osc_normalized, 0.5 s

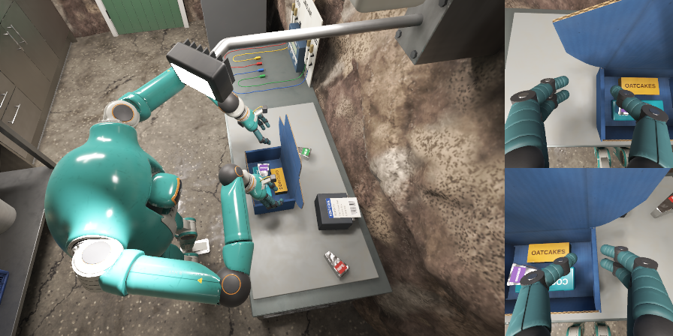R 509 -36 136, 62 0 -79, 0 -100 0, 34, tips 0 -26 145, 12 25 146, -12 25 146. L 520 225 160, 56 -2 -83, -3 -100 0, 61, tips 0 41 146, 12 -37 147, -12 -37 147. Base. Camera 392 -425 1005, 5 51 -86, 99 -15 -3

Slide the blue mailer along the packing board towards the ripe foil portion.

[-0.001, -0.002, 0.002, 0.000, 0.000, 0.000, 0.46, 0.000, 0.000, 0.000, 0.000, 0.000, 0.000, 0.000, 0.000, 0.000, 0.050, 0.262, 0.014, -0.007, -0.017, 0.039, 0.10, 0.000, -0.043, 0.000, 0.000, 0.009, -0.006, 0.000, 0.002, -0.006, 0.000, 0.000, 0.000]
